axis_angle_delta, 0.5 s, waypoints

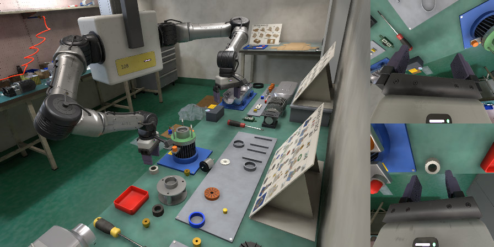R 302 -143 69, 0 0 -100, 43 -90 0, 54. L 400 251 232, 0 -1 -100, -38 -93 1, 94. Base. Camera 1029 -589 637, -66 60 -45, 70 71 -8

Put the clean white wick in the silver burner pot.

right position: -0.1 -0.1 -5.0
left position: 0.0 -0.1 0.0; rotation: 0.78 -0.24 0.58 0.1
base: 0.0 0.0 0.0
